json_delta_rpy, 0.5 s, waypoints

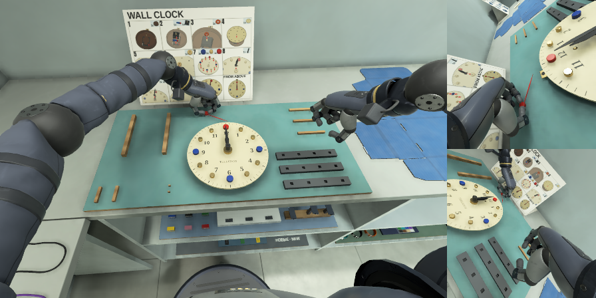R 424 -303 139, 0 0 -100, 93 36 0, 14, tips 17 27 106, 17 67 108, 7 43 74, -10 41 66, -22 39 60. L 655 -22 16, 0 0 -100, -18 98 0, 2, tips 18 -34 106, 18 -57 109, 7 -43 68, -10 -40 60, -21 -39 54. Camera 124 -11 518, 59 -8 -80, -13 -99 0

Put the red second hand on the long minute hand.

{"right": {"position": {"x": -0.4, "y": 0.6, "z": 0.4}, "rotation": {"roll": -0.1, "pitch": 0.0, "yaw": -0.5}, "thumb": {"thumb_x": -0.1, "thumb_y": 0.0, "thumb_z": -0.1}, "index": {"index_x": -0.3, "index_y": 0.0, "index_z": -0.1}, "middle": {"middle_x": 0.0, "middle_y": 0.0, "middle_z": 0.1}, "ring": {"ring_x": 0.0, "ring_y": -0.1, "ring_z": -0.5}, "little": {"little_x": 0.1, "little_y": 0.1, "little_z": -0.2}}, "left": {"position": {"x": -33.0, "y": -6.8, "z": 40.2}, "rotation": {"roll": 0.0, "pitch": -0.1, "yaw": 25.7}, "grip": 0.00, "thumb": {"thumb_x": 0.9, "thumb_y": -9.2, "thumb_z": -5.2}, "index": {"index_x": 2.2, "index_y": 11.8, "index_z": -6.8}, "middle": {"middle_x": 0.0, "middle_y": 0.0, "middle_z": -3.5}, "ring": {"ring_x": 0.0, "ring_y": -1.0, "ring_z": -3.5}, "little": {"little_x": -0.3, "little_y": -1.4, "little_z": -2.8}}}
